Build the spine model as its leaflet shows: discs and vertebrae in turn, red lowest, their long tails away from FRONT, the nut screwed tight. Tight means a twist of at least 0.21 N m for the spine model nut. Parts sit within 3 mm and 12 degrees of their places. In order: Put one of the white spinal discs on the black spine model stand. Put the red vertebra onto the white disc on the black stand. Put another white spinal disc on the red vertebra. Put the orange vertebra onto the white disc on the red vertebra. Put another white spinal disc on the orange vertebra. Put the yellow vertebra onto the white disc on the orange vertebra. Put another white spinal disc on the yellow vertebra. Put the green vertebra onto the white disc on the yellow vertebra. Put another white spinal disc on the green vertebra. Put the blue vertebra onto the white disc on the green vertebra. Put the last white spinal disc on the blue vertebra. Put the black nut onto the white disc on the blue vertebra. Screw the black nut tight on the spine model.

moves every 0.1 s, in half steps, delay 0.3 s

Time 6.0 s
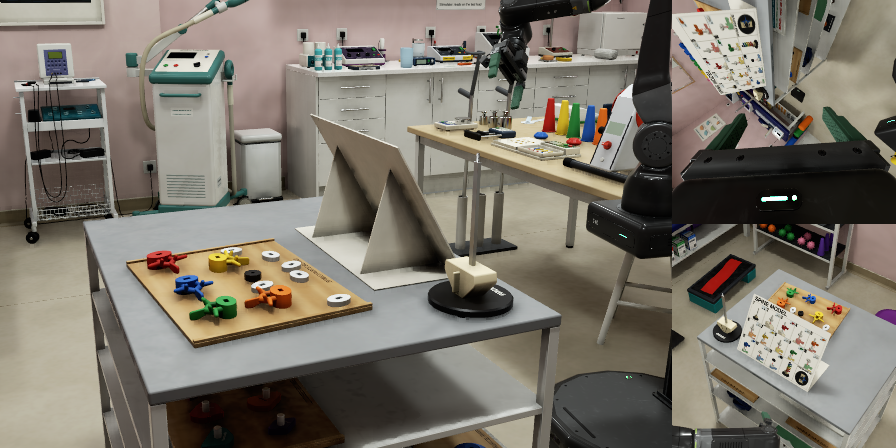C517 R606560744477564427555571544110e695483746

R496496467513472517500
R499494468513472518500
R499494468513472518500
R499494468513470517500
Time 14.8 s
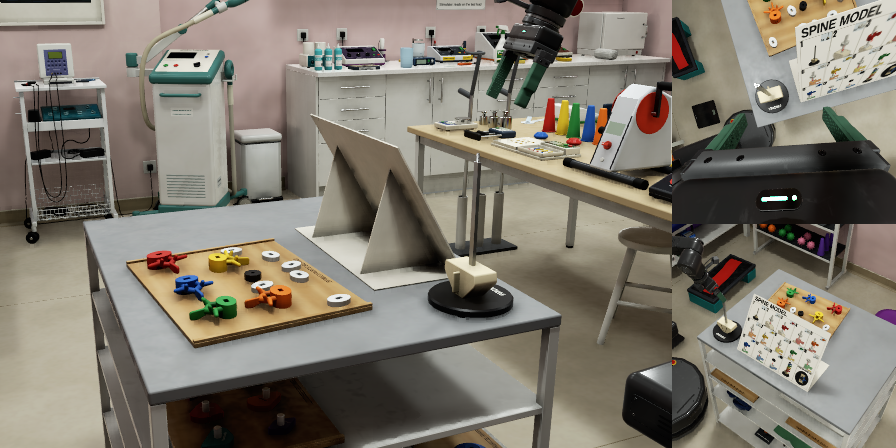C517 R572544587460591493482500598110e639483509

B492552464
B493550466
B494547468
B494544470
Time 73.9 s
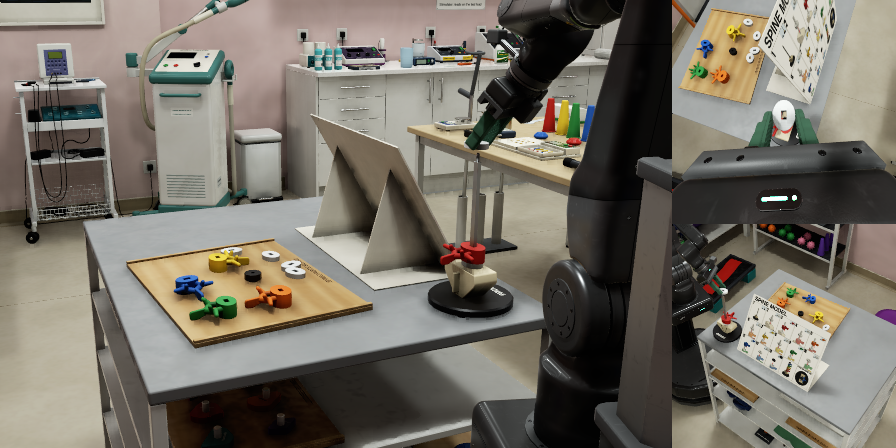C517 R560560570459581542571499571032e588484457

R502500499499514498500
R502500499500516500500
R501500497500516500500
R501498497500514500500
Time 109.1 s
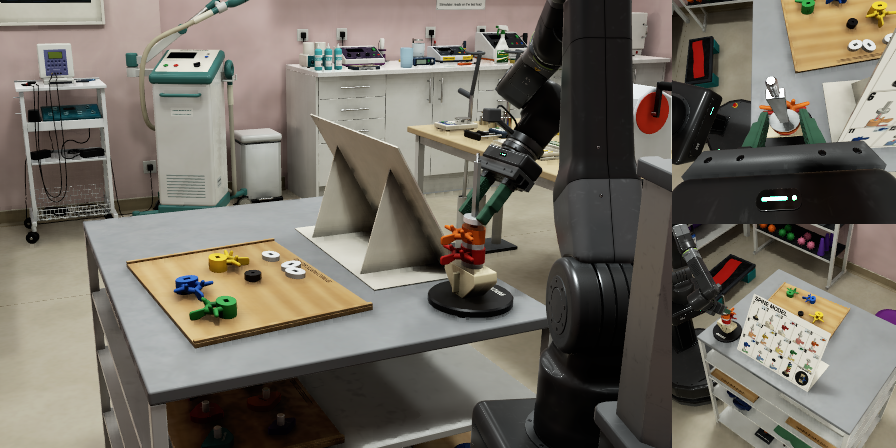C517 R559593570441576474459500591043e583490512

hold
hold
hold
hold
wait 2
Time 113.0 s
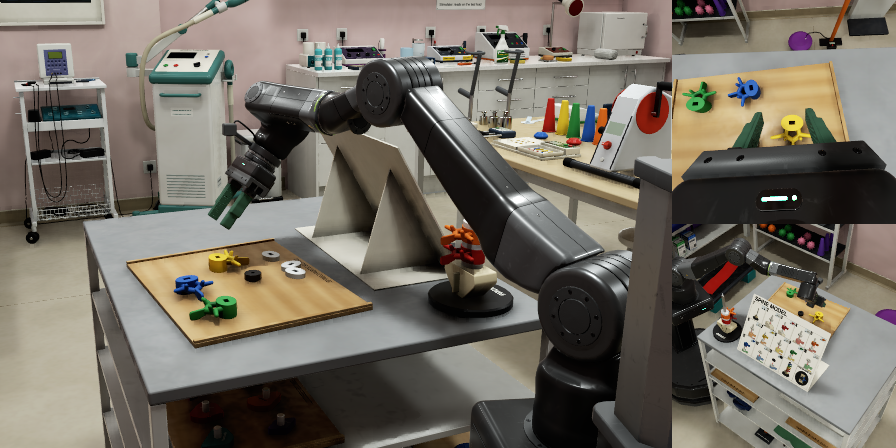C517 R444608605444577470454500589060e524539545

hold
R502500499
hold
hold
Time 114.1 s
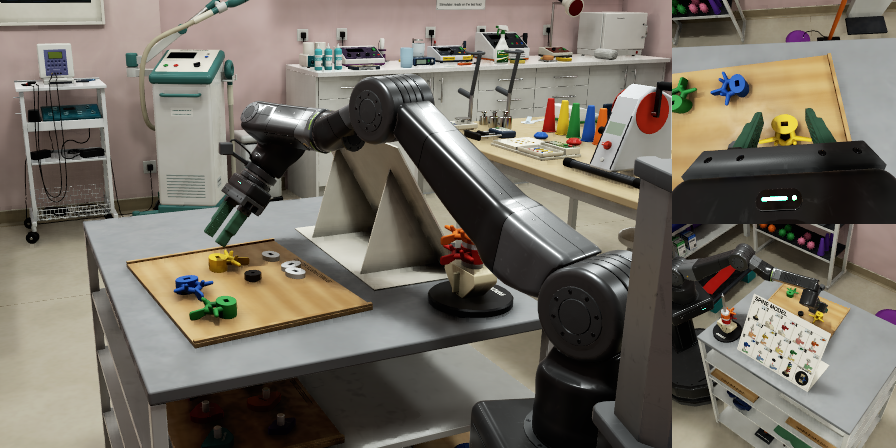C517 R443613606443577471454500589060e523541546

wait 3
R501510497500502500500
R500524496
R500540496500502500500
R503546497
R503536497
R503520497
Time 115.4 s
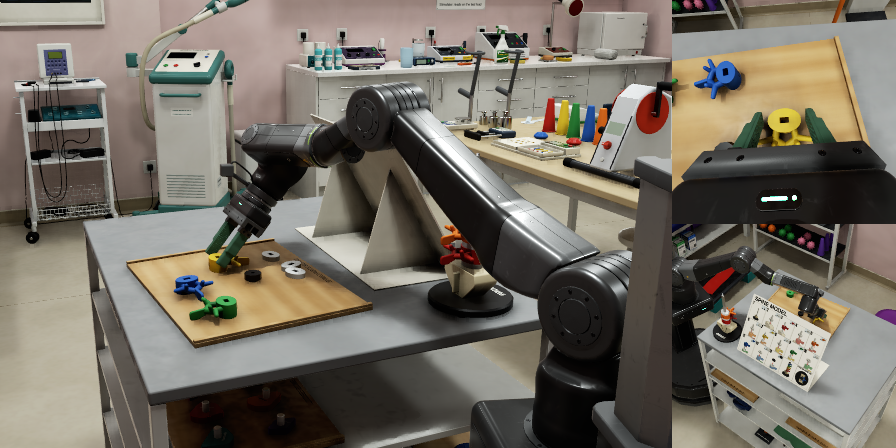C517 R442625606442577472456500590060e522545547

R501498497500500500460
R501498497500500500460
R502498499500500500460
R502498499500500500490
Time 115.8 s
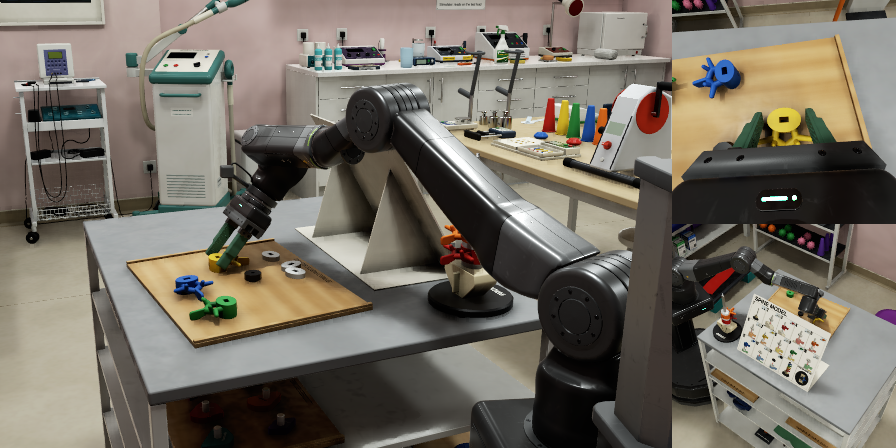C517 R442625606443577472456500590051e522545547

R502498499501500502490
R503498497501500502490
R503498497
hold
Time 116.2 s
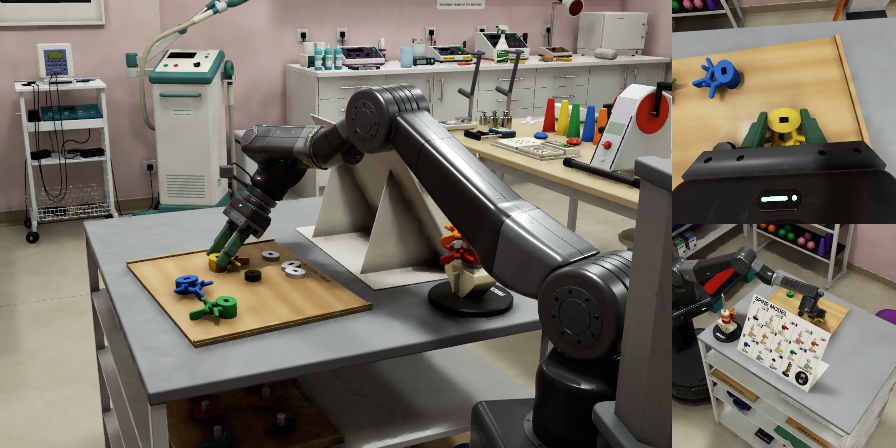C517 R442625606442577472456500590046e522545548

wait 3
R504484499500502500500
R506468498500504500500
R515442494500514500500
R525424493500524500500
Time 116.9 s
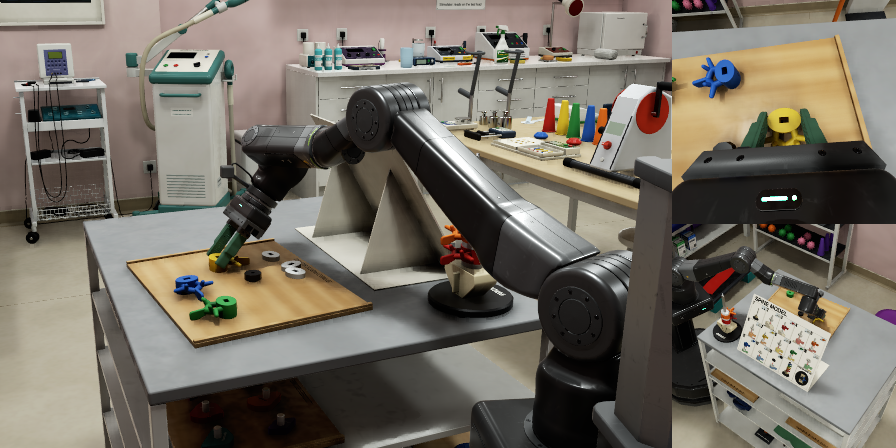C517 R443624606442577472456500590046e522544547

R535418491500530500500
R539426490500534500500
R541434491500536500500
R543440490500538500500
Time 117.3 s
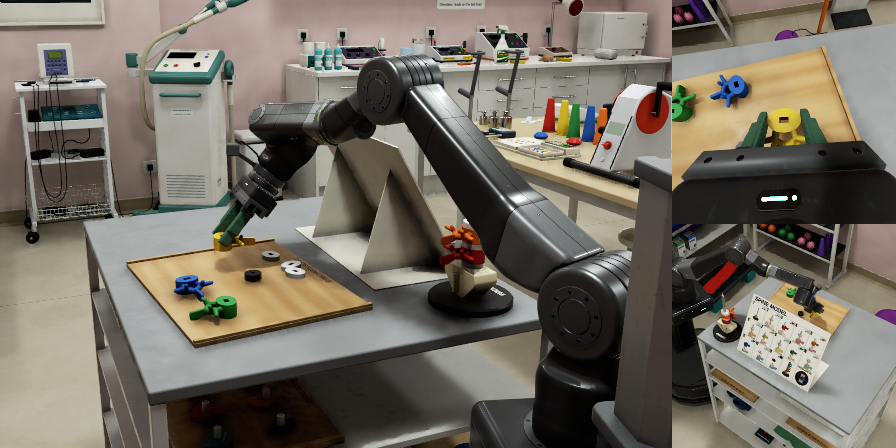C517 R447609605438577482472500596046e529529541

R545444489499538498500
R544446488501536497500
R544448488502536499500
R546452487500536500500
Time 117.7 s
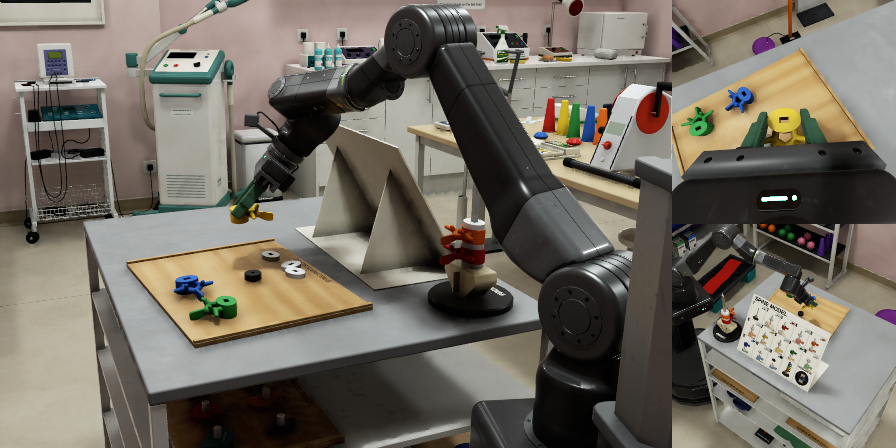C517 R456596603436577500500500600046e538512529

R550454486500536500500
R553458487500538500500
R556462485500538500500
R558464485500536500500
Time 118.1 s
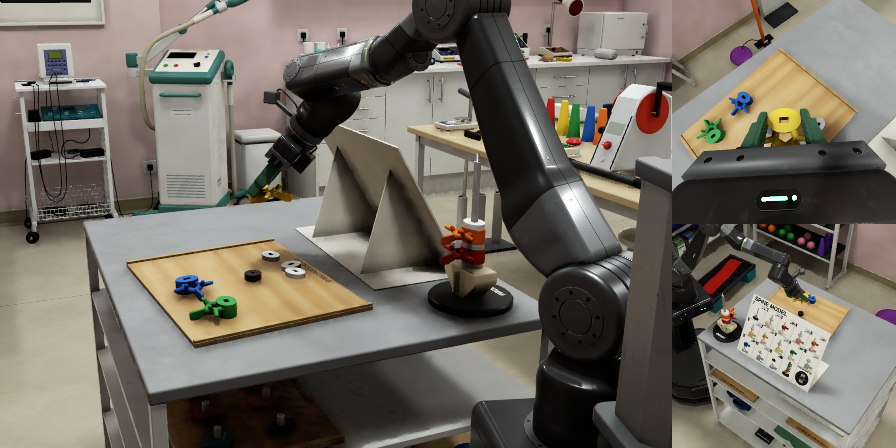C517 R466586600438577518528500596046e546500517

R560466484500536500500
R559468482500538500500
R559468482502538499500
R560468484502538499500
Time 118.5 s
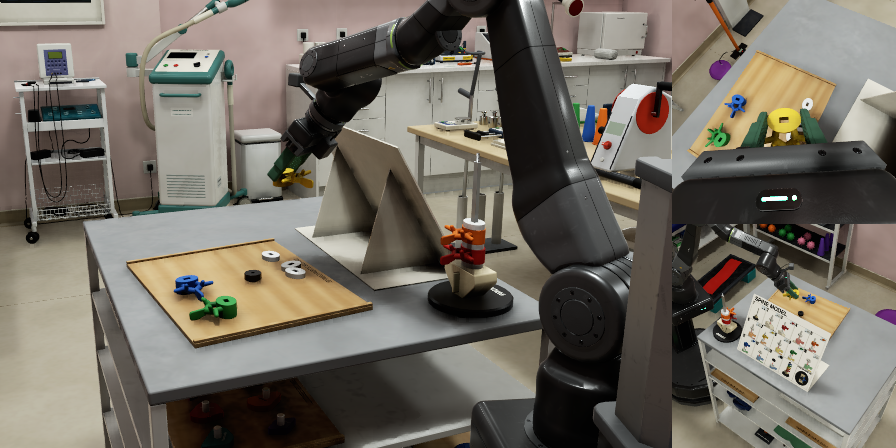C517 R479578597446577534554501584046e555493505

R560468484500538500500
R560466484500538500500
R558464485500538500500
R556464485500538500500
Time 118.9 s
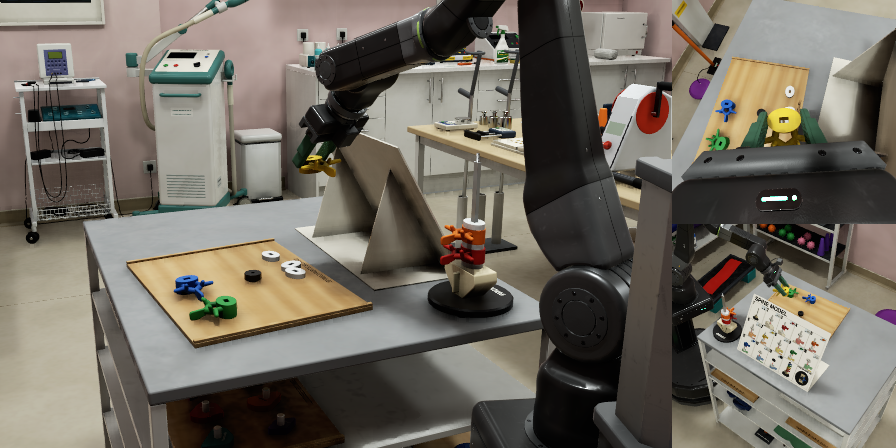C517 R492571594458576549576500565046e562488495

R556464485500536500500
R556464485500536500500
R556464485500538500500
R555464486500538500500
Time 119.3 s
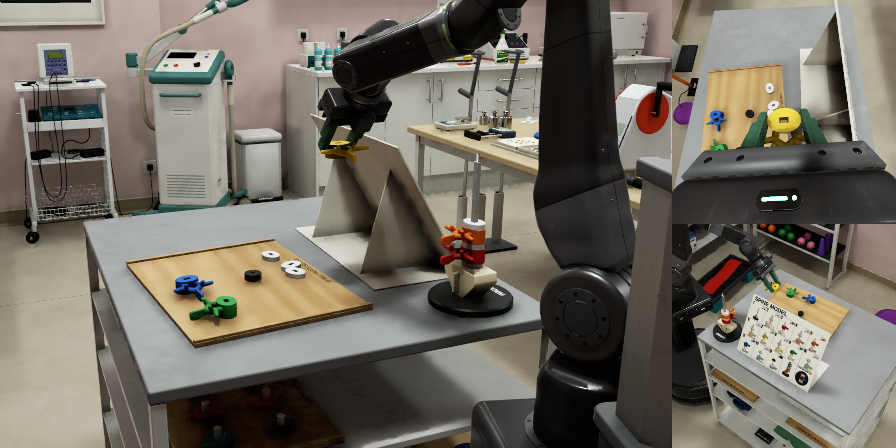C517 R505563591474576559591500541046e570485487

R555464486500538500500
R554466484500538500500
R554466484500538500500
R554466484500538500500
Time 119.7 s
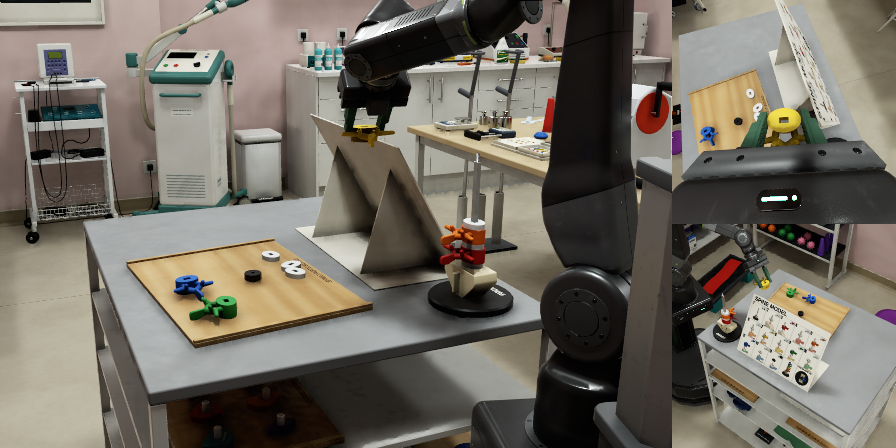C517 R517556588491576564599500513046e575484481

R554468484500536500500
R553470482500536500500
R551472483500538500500
R551474483499538498500
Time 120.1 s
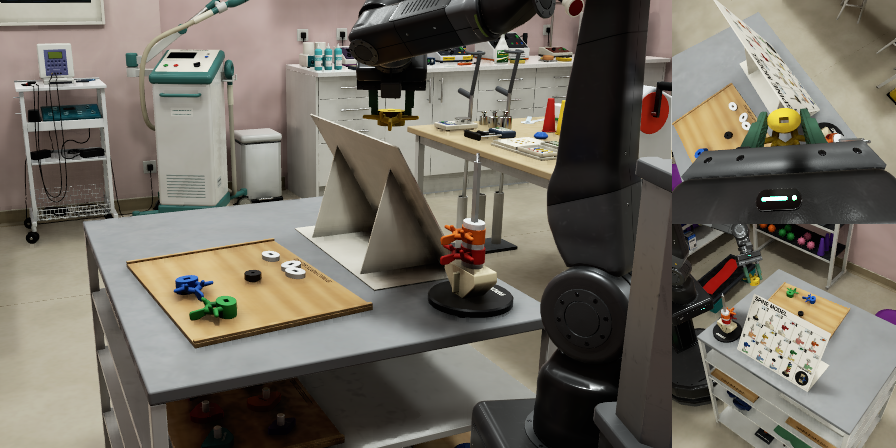C517 R528548584510576564599500485046e579483478

R551478483497538499500
R551480483498538501500
R551484481500538500500
R549488482500536500500
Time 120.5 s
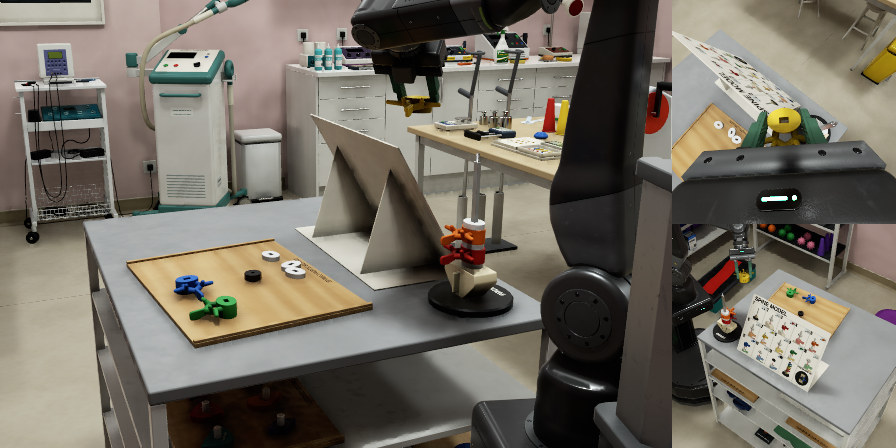C517 R540543580528577558590500457046e580483476

R547496482500536500500
R547504482499538498500
R546516481499538498500
R544528481500538500500
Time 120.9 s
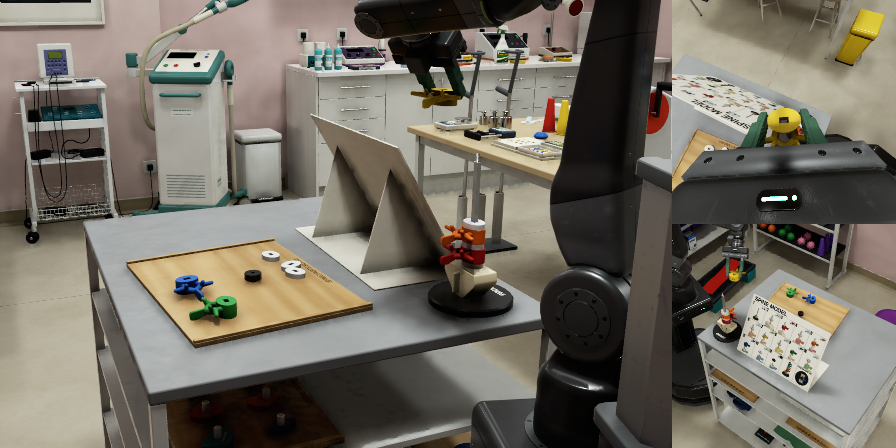C517 R550540576542577548575501433046e580483476

R541546483500534500500
R532558484500530500500
R521556488500522500500
R511544494500512500500
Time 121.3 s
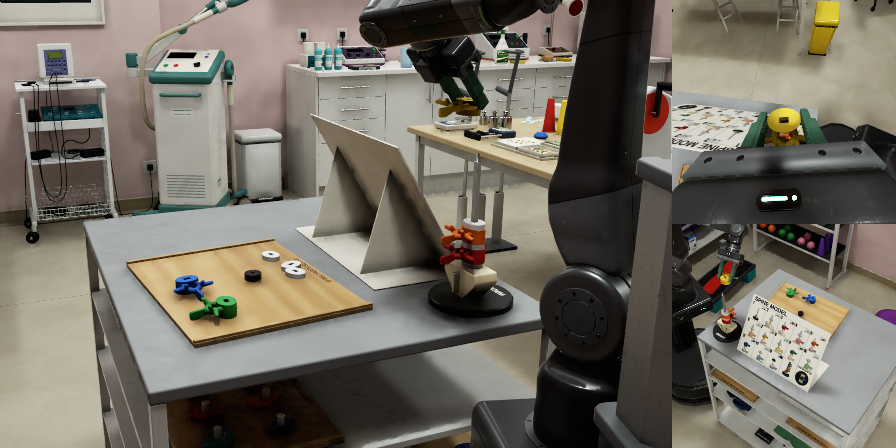C517 R560547572554577534553500415046e578483479

R504526499
R502514499
hold
hold
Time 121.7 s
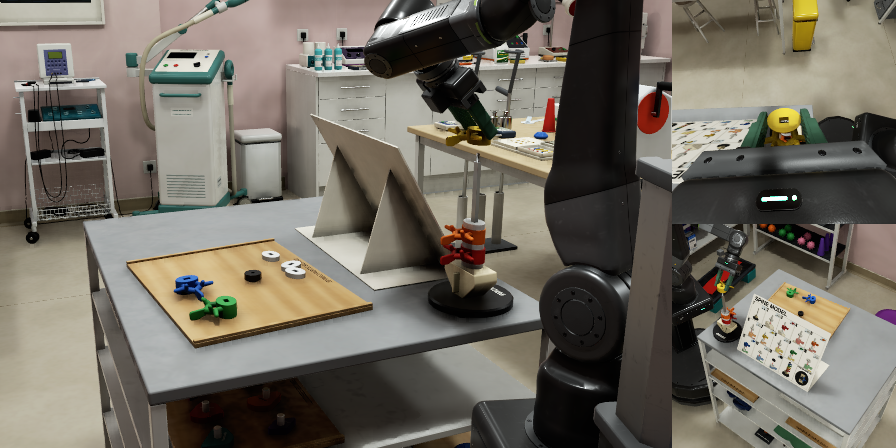C517 R563557571558576528543500410046e576484482

hold
hold
hold
R500500500
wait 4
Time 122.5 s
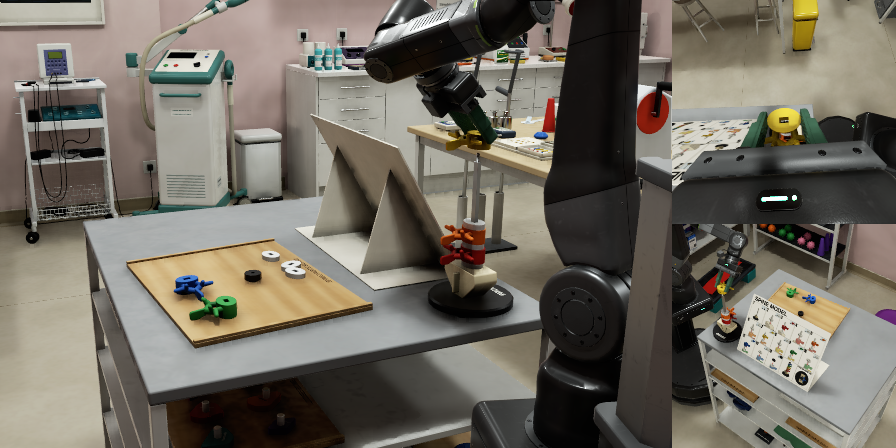C517 R563557571558577528543500410046e576484482

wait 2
R501502497
R501504497
R502506499
R502508499
R502510499
R500508500
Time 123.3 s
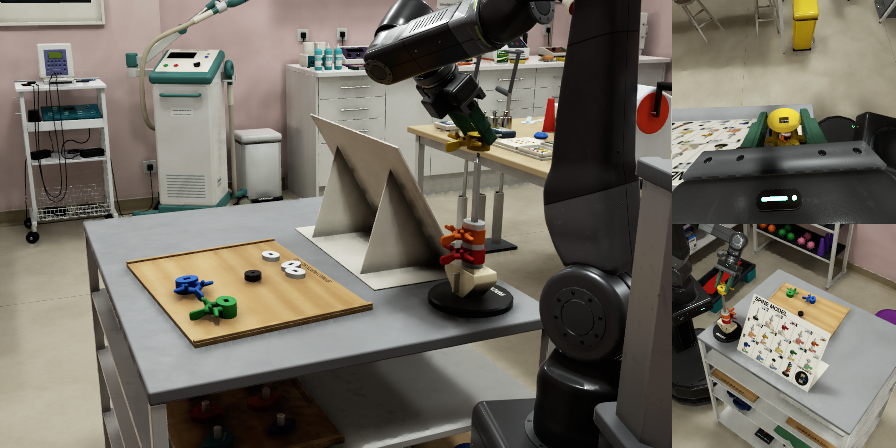C517 R563558571558577528543500410046e576484482

R500508500
R501508497
R501508497
R502508499
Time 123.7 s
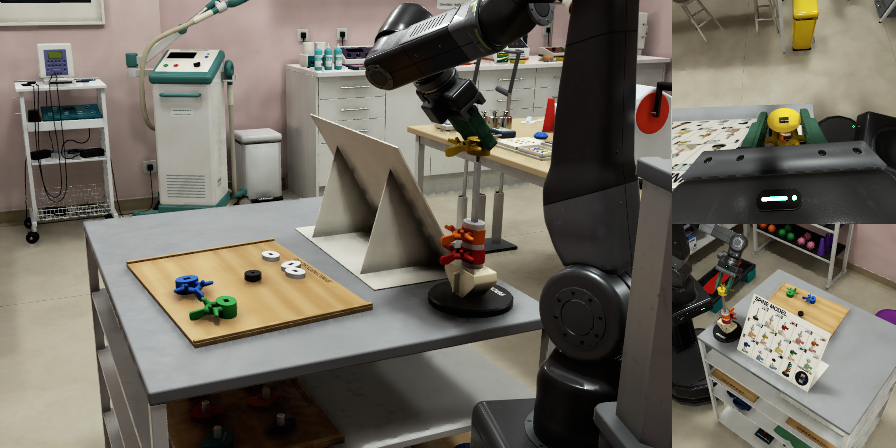C517 R563560571558577528543500410046e575484483

R502508499
R502508499
R500510500
R500510500
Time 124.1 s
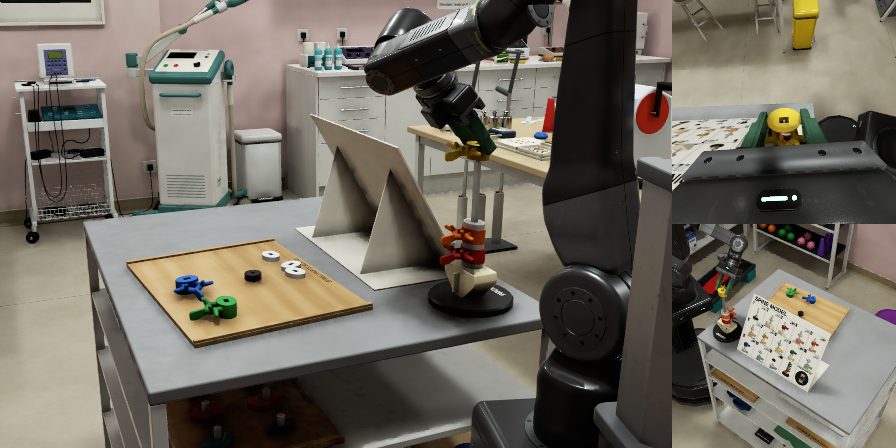C517 R563562571558577528543500410046e575484483

R502506499
hold
hold
R499510498
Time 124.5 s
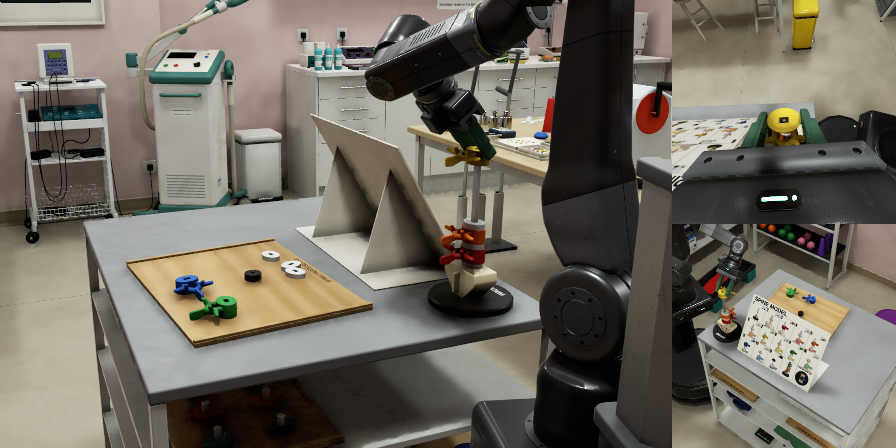C517 R563564571558576528543500410046e574484484

R499522498
R500542500
R500560500
R501570497
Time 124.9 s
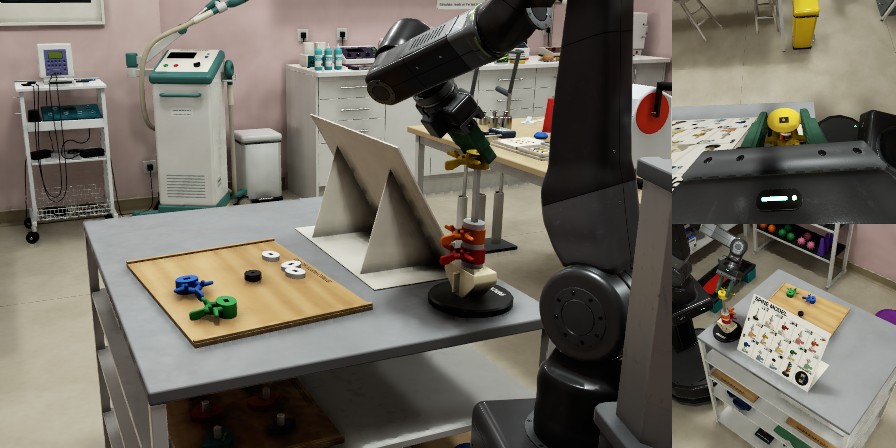C517 R563567571558576528543500410046e573484485

R501572497
R499560498
R499546498
R501528497
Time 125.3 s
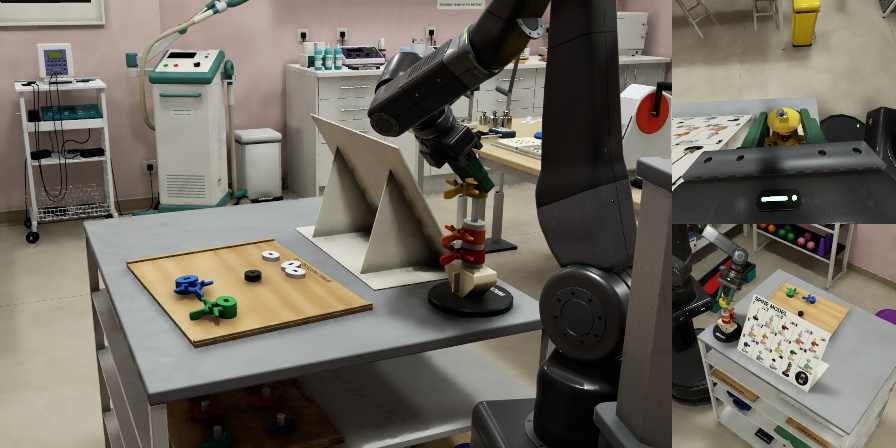C517 R563582571558576528543500410046e568486490

R501514497499500503514
R502506499498500501510
hold
hold
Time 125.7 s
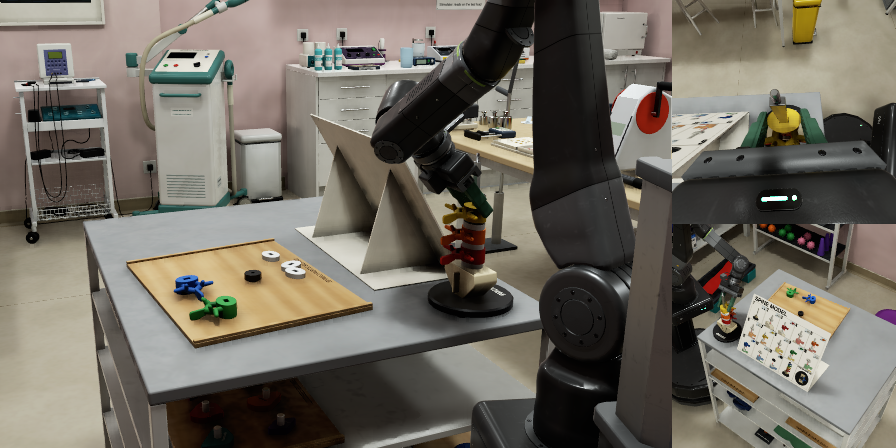C517 R563589571558577528543500410046e566487494

hold
hold
hold
hold
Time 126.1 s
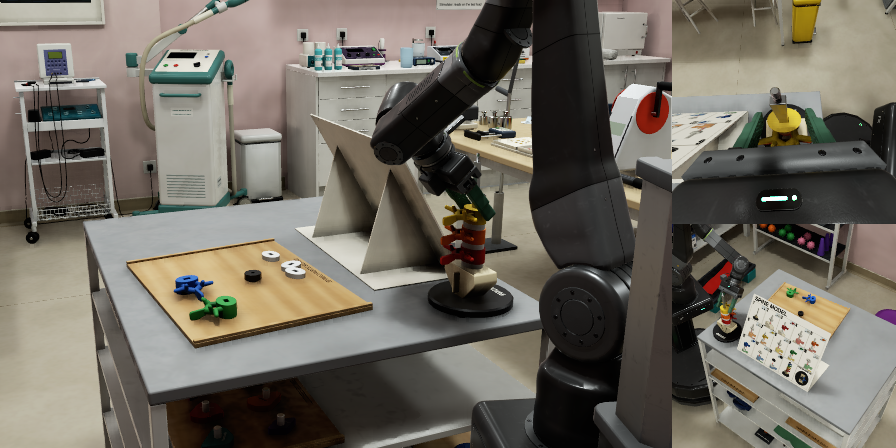C517 R563589571558577528543500410056e565487494

R492490496
R478478493501498502500
R456462495501488502500
R435452499499478503491
R423454505499470503500
R421464512499464503500
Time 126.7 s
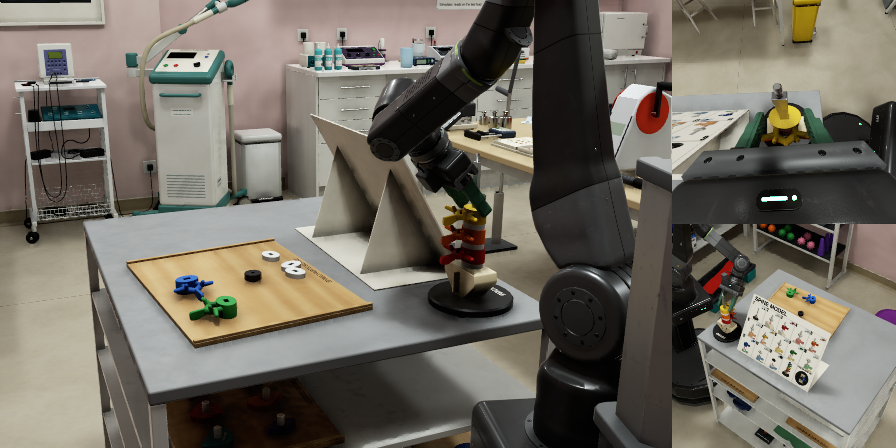C517 R559586570557577529545500411056e566486491

R422478519497462503500
R424488520497462503500
R426500524499462503500
R424510526499462503500
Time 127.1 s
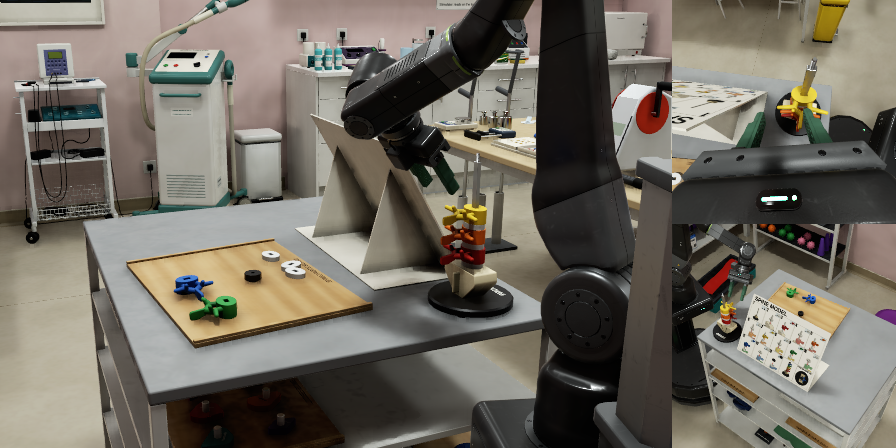C517 R542577572547578541565500424047e565486488

R425518533499462503500
R424524537499462503500
R424526543498462501500
R426524549498462501500
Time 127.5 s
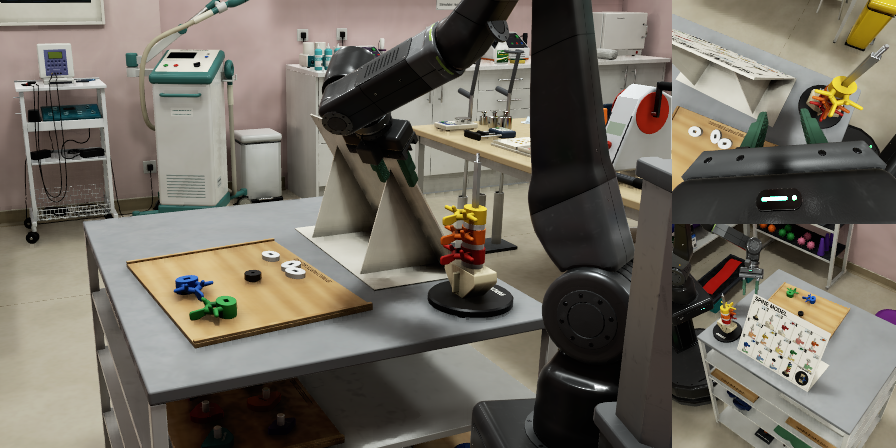C517 R525578578533580551584500446047e560487491

R429522556499462503500
R429520561499462503500
R430520563498462501500
R430518565501460502500
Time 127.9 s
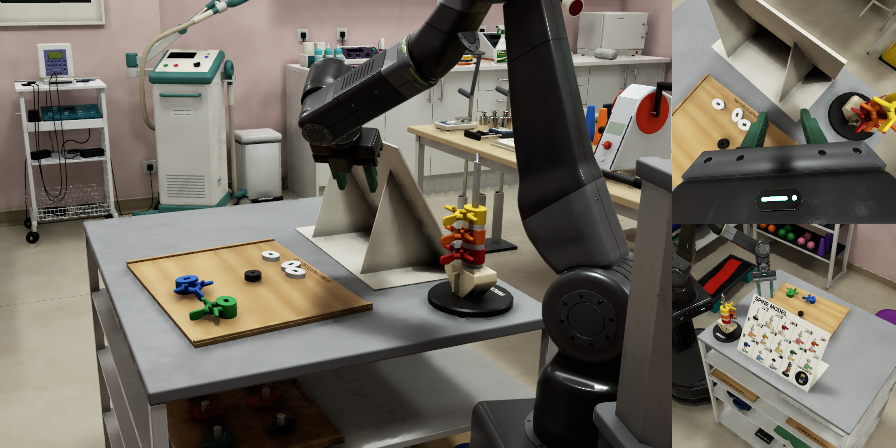C517 R508583588517581557596499472047e551492498

R433518566501460502500
R437522564498462501500
R438526564498462501500
R440532561498462501500
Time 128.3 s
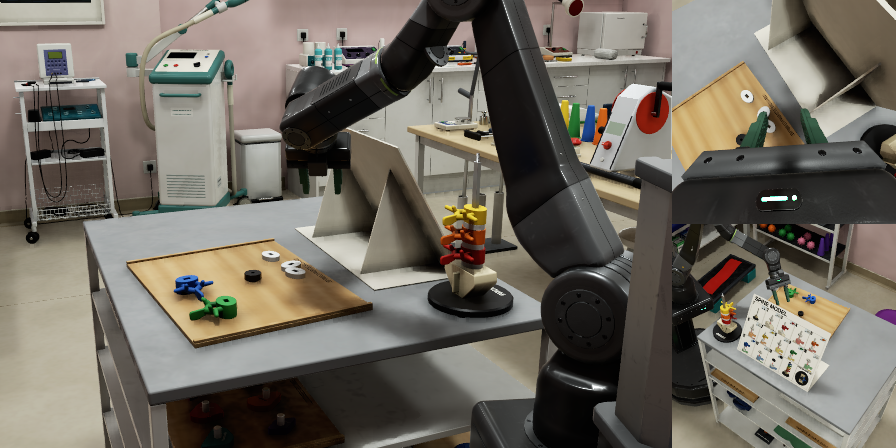C517 R491588602499581558600500502047e543498508

R445542553498462501500
R451554546498464501500
R460566536498466501500
R469576526497468499500
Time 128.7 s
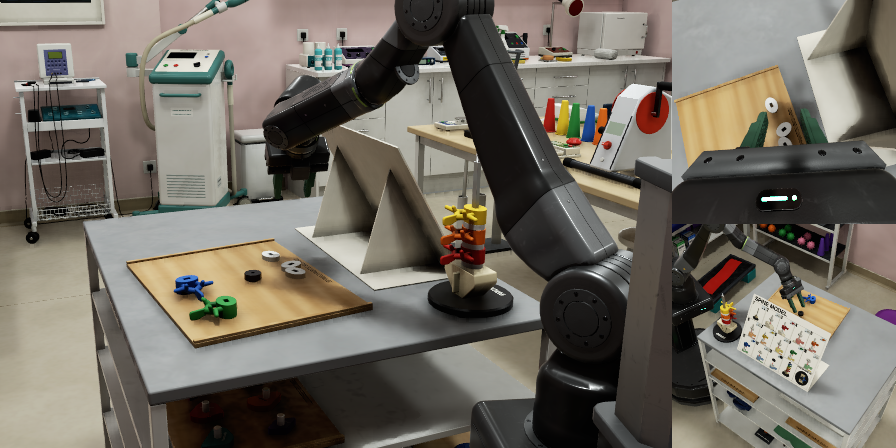C517 R477595616483583554595499531047e535507519

R482566513497478499500
R491546505498488501500
R500526500
R504514499
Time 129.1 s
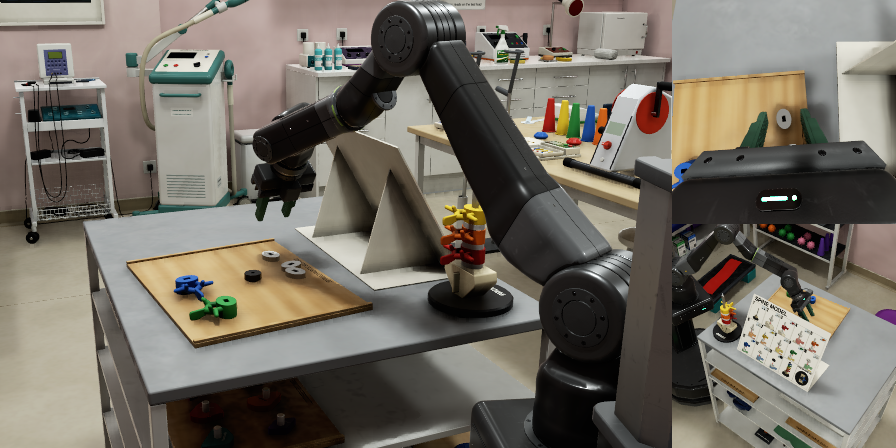C517 R468611623471584546585499553047e529518529

hold
hold
hold
hold
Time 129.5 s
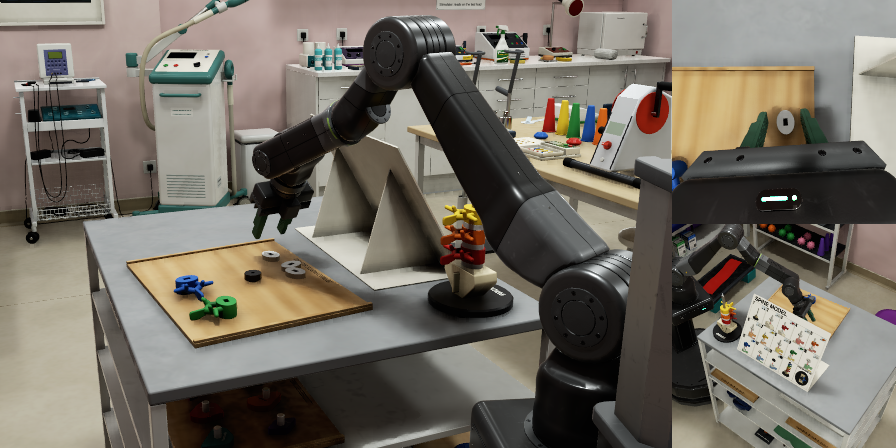C517 R467616624469584545583500556047e528520530

hold
hold
R503496497
hold
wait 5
